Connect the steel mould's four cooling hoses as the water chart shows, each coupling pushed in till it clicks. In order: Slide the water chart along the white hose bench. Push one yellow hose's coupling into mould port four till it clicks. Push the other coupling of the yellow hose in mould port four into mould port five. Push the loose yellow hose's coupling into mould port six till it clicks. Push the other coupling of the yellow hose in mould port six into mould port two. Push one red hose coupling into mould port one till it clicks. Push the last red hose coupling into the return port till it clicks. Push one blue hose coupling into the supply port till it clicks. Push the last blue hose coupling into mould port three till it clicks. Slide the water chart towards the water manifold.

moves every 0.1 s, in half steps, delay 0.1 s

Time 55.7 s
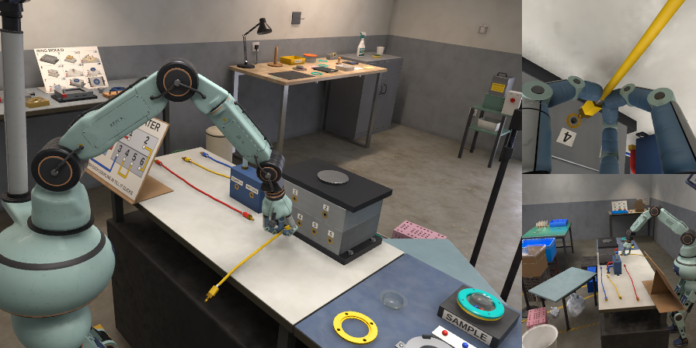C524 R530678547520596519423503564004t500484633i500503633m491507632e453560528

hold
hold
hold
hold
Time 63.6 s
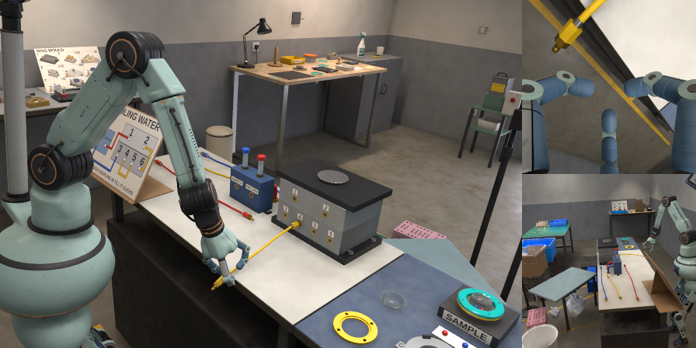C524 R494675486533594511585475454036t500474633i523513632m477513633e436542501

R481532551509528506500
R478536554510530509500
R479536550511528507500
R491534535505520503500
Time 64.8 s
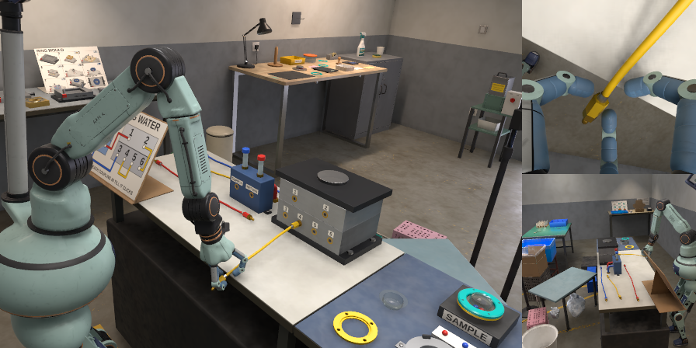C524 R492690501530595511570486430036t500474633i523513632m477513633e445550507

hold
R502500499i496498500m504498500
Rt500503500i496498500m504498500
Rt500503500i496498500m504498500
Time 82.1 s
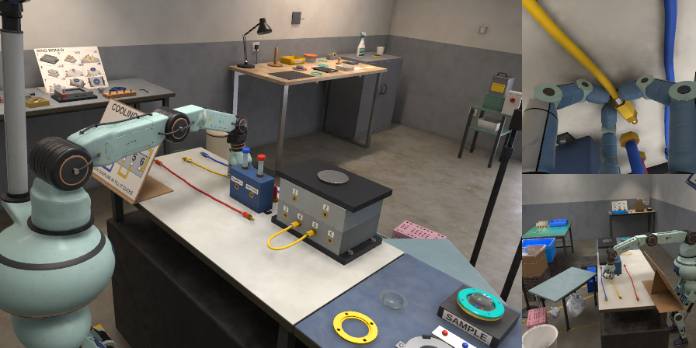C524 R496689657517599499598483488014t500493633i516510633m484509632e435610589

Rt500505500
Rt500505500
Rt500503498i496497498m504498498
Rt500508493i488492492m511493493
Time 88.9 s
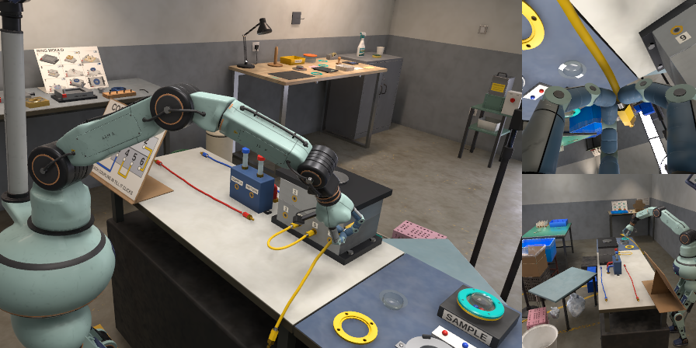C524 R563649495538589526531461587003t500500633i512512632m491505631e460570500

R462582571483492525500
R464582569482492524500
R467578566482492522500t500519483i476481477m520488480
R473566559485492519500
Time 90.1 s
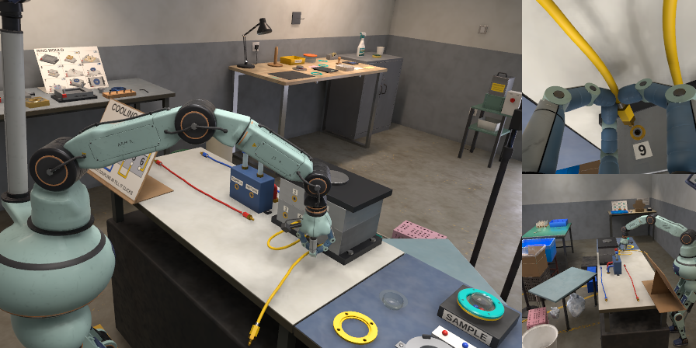C524 R553678520510599509522489597003t500499633i512512632m492505631e467582516

hold
hold
R503496503503494497500
R505492503503490495500
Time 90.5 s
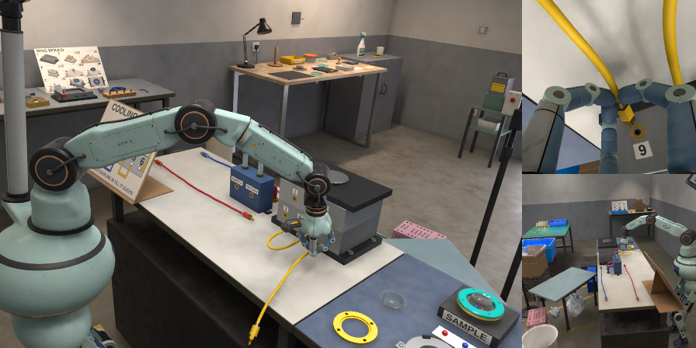C524 R553678520510599510522488597003t500499633i512512632m492505631e467582516

R507492504503490495500
R507494504503492497500
R504496501502494499500t500518483i477481478m520488480
Rt500515487i481484484m516491486
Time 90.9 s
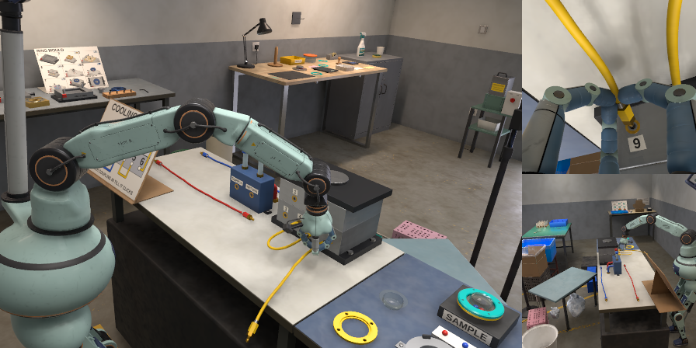C524 R554676521512598513514485598003t500499633i512512632m492505631e467582516

Rt500512490i485486488m511493490
Rt500510492i487487490m509494492
hold
hold
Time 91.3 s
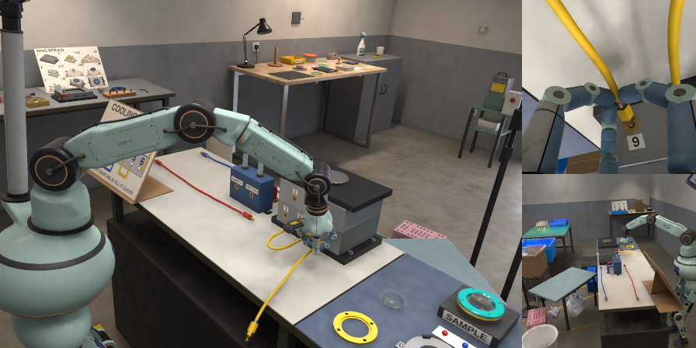C524 R554676521512598514514485598003t500499634i513512633m491505631e467582515

Rt500511491i486487489m510494491
Rt500512490i485487488m511494491
R502500500m512494490
R505502505t500513489i484486487
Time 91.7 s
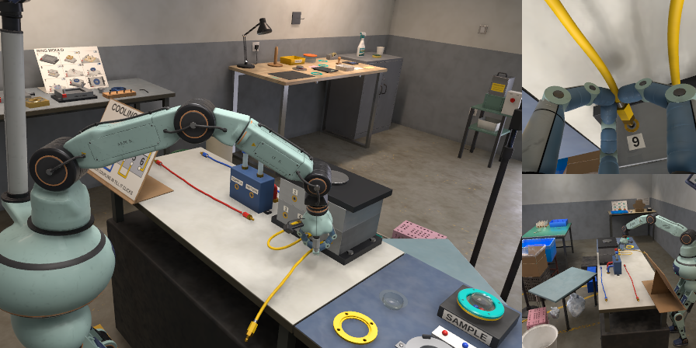C524 R554676521512598514514485598003t500499634i513512633m491505631e467582515

R508504508i484486486m513493489
R508504508i483486486
R509504506t500514488i483485485m514492488
R509502506i482485485
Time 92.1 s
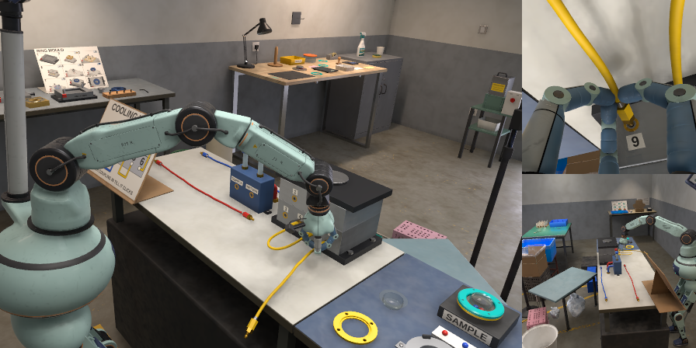C524 R556677522512598513514485598003t500499634i513512633m491505631e468585516

R508500508t500514487i482485484m514492487
Rt500516486i480484482m516491485
Rt500517484i478483480m518490483
Rt500519482i476482477m520489480
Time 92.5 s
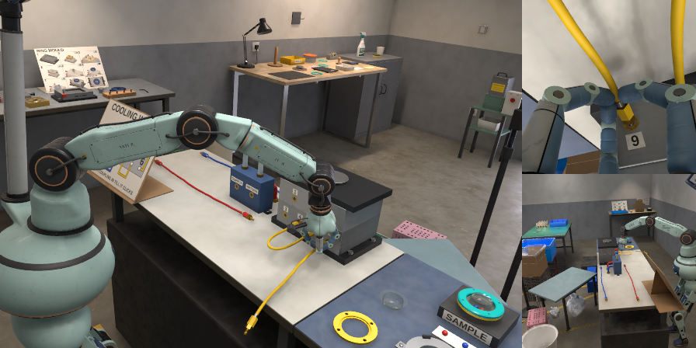C524 R557677523512598514514485598003t500499634i512512633m491505631e468586516

Rt500520480i475481474m522488477
R503500505
R506500508500504500500
R508500510500506498500
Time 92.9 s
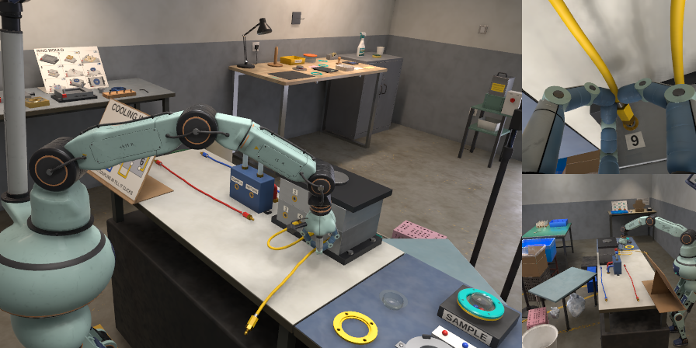C524 R557677523513598514515485598003t500499633i512512633m491505631e468586516

R506500510509504490500
R503500505517500484500
R501500502519500480500
R502500500515502483500
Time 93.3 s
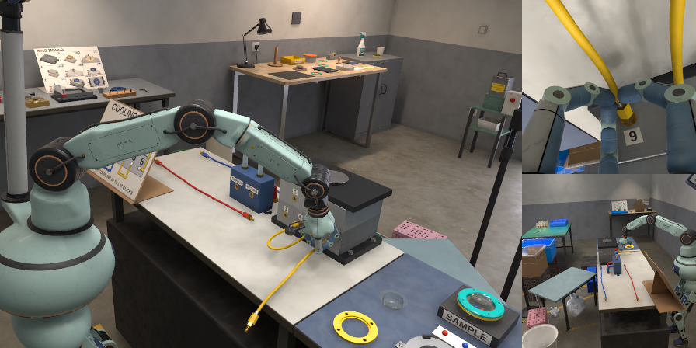C524 R558677524524594524513472595003t500499633i512512633m491505631e466580514

R502498500507502489500
hold
hold
R504498501498500501500
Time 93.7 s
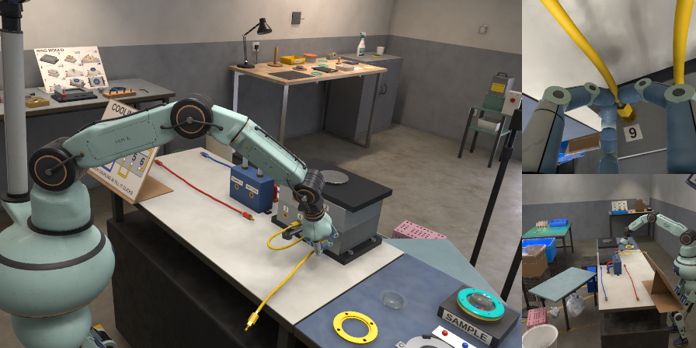C524 R558677524527593525513470595003t500499633i512512633m491505631e465578514

R503496503495500503500
R508496508497500503500
R513496514
R516498517
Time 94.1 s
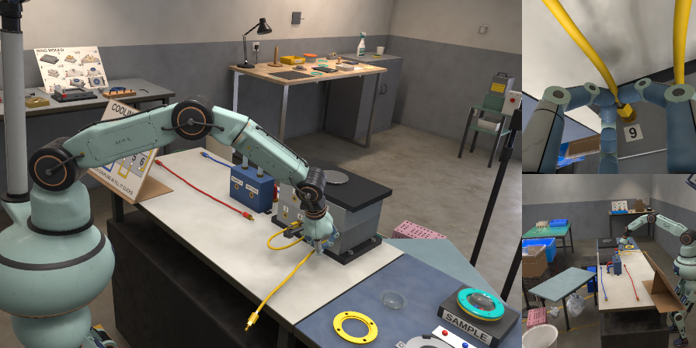C524 R559677525524594524513473595003t500498633i512511633m491504631e466580514

R520500519
R520500519
Ri475482475
R506500508
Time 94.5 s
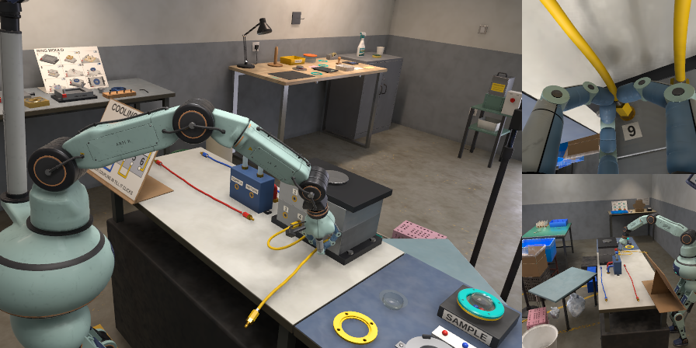C524 R560677526524594524513473595003t500497633i513510633m491503631e466582515

R500500502
R496500499
R495500497
R497500497
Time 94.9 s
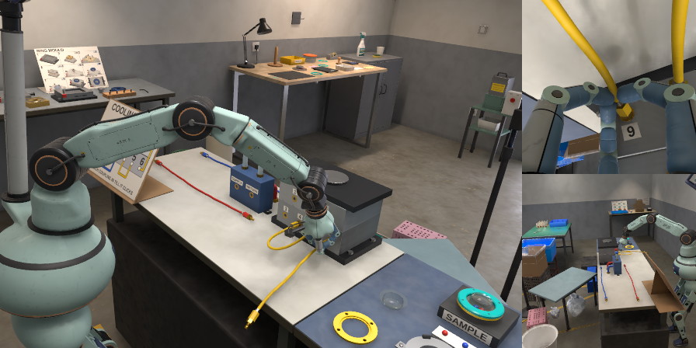C524 R559677525525594524513472595002t500498633i512511633m492504631e466579515

hold
hold
Rt500517483i477483478m519490480
R500500500t500502493i489490489m507496491
R498500500t500484499i504499498m492505499
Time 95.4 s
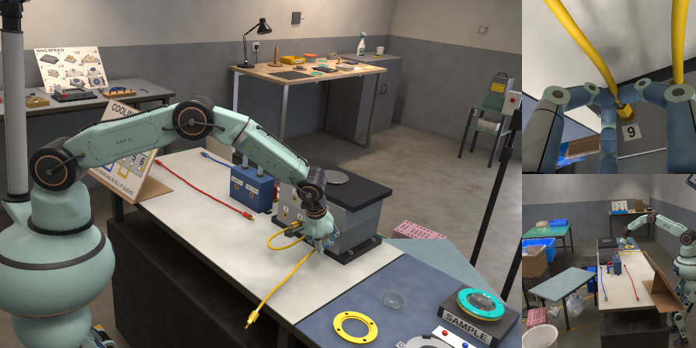C524 R559677525525594524513473595004t500496632i513510632m491504630e466580515

R497498497t500479501i510502500m486509502
R492496492t500477503i511504501
R492492492t500487501m490507503
R490484491t500496499i503501500m496503501
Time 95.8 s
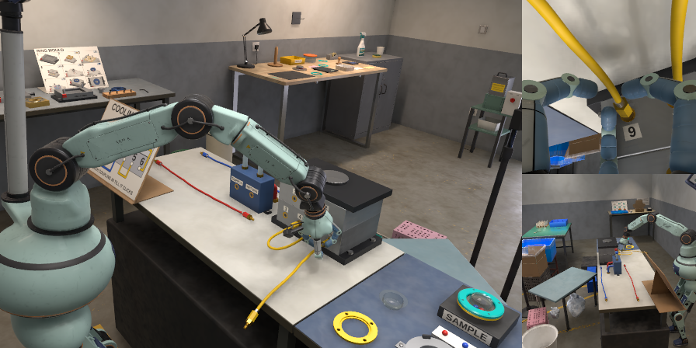C524 R557676524525594524513472595037t500473634i523513633m478513633e465578514

R485472486500502500500m499501500
R479462478502504500500
R472458470503510503500
R465474460508526508500
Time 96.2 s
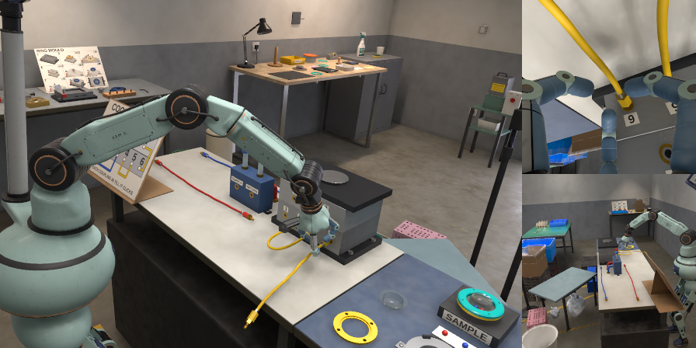C524 R553669520525594524517471594037t500474633i523513632m477513633e461570512

R459494450514540512500
R455506441518548511500
R454512439520550509500
R454514439520552509500
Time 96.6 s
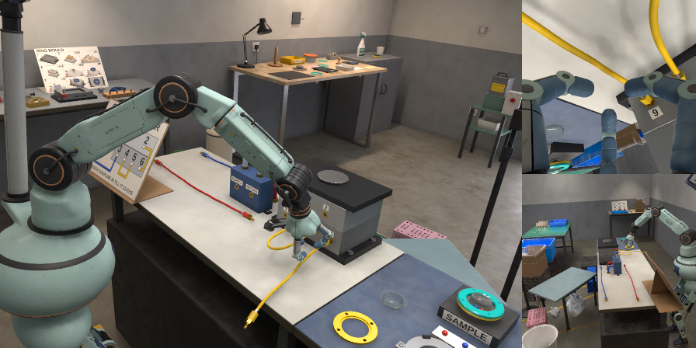C524 R543669508527592527550462578037t500474633i523513632m477513633e456563506

R454516439521552507500i499500500
R454516439522552503500
R450516438522552501500
R451516440523550500500
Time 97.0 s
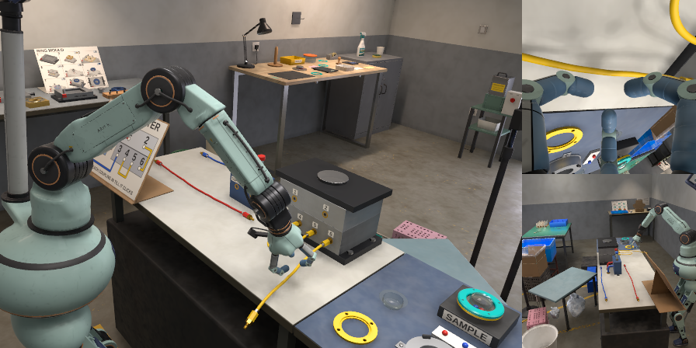C524 R533672494536588530576453545036t500474633i522513632m477513633e452558498

R451516440523550498500
R451516440521552497500
R451516442520552495500
R451516442519552490500
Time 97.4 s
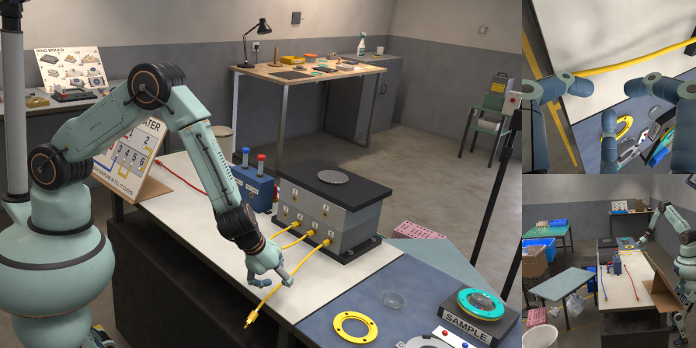C524 R522676479553581527584446499036t500474633i522513632m477513633e447555491

R451516442519552488500
R452516445517550488500
R454518445516550485500
R458514452512546486500
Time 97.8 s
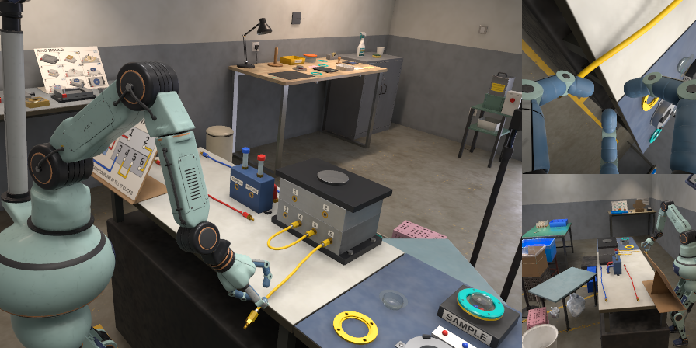C524 R513679468567572516572441465036t500474633i522513632m477513633e444555483

R465512458509540488500
R475510469507528489500
R485506480504520493500
R492502490
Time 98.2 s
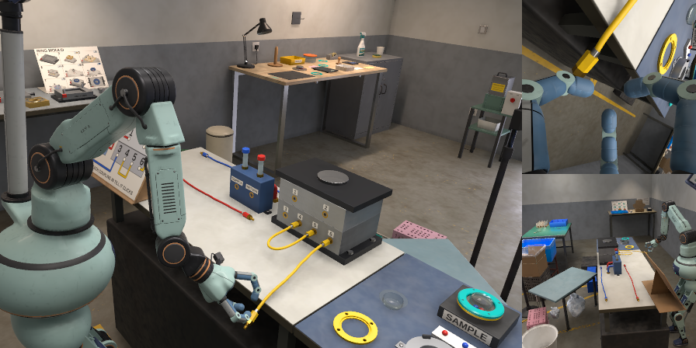C524 R507681460575566503557438446036t500474633i522513632m477513633e444557479

hold
hold
hold
R504504507501504504500
R508510518503510511500
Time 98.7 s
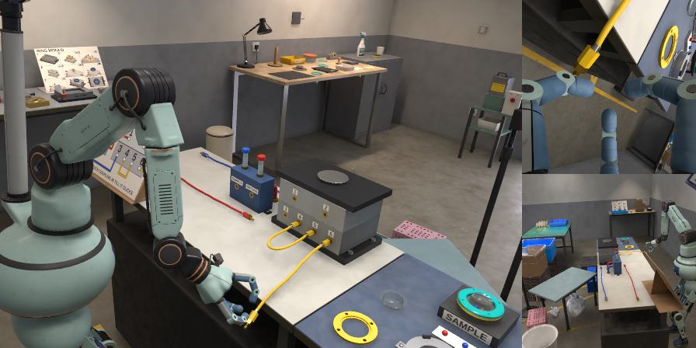C524 R507681460574567502557439445036t500474633i522513632m477513633e444557480

R511514530506514518500
R514516536507518522500
R514518534509518521500
R517520529508516518500
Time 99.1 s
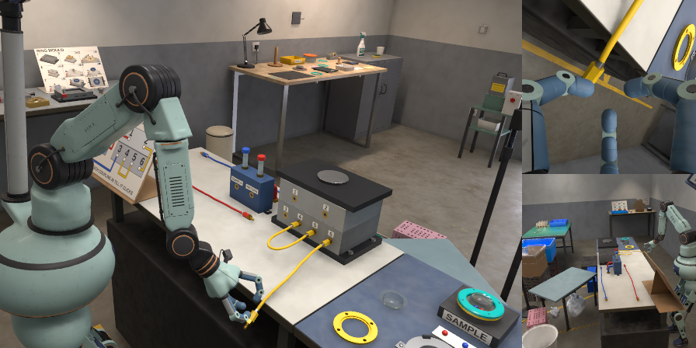C524 R510685467564577498557451434036t500474633i522513632m477513633e447556489

R518520517503508511500
R519520505501502504500
R516520500
R517516498
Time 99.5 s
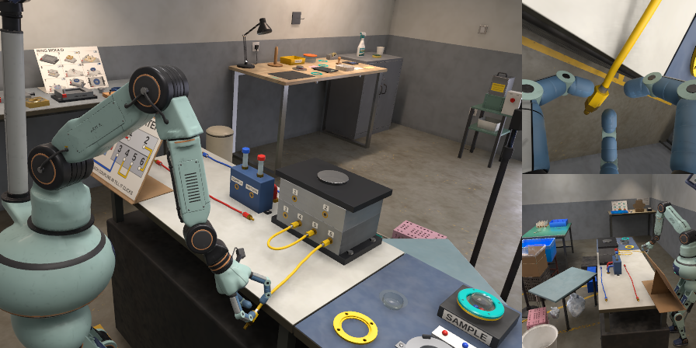C524 R513689469559581497557455431036t500474633i522513632m477513633e450559491

R511508499
hold
hold
R500502500t500505500i496497500m505497500
hold
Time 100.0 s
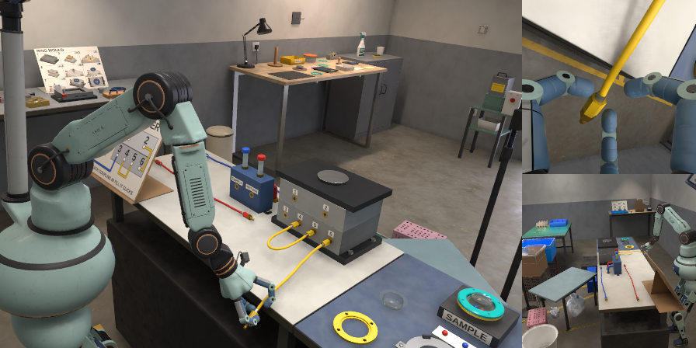C524 R515691469559580497557455431036t500474633i522513632m478513633e451561491

R502502500i496497500
Rt500503500i496498500m505497500
Rt500503500i496498500m505497500
Rt500503500i496498500m505497500
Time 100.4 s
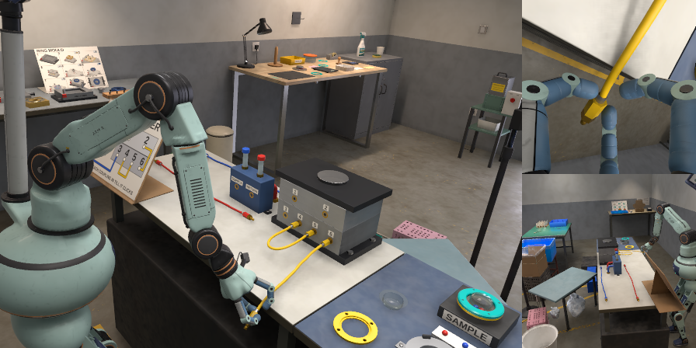C524 R515691469559580497557455431024t500480633i517510633m484510633e452561491

Rt500499500i496498500m505497500
Ri496498500m505497499
Ri496497500m505496499
Ri496497500m505496499
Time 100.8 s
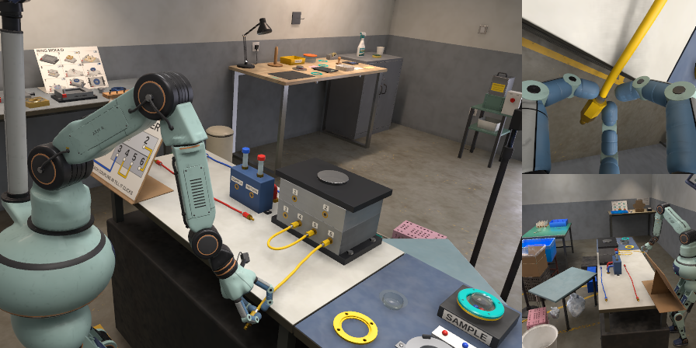C524 R515691469559580497557455431016t500479633i512507633m489507633e452561491

Ri496497500m505497500
Ri495498500m505497499
Ri495498500m505496499
Ri495498500
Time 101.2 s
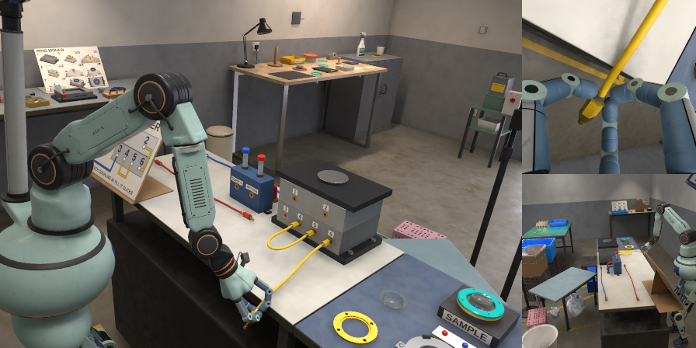C524 R515691469559580497557455431010t500478633i507504633m493505634e452561491

Rt500510495i491495492m510493491
Rt500518490i482490482m520488480
Rt500523484i477487473m526485470
Rt500521485m525484472
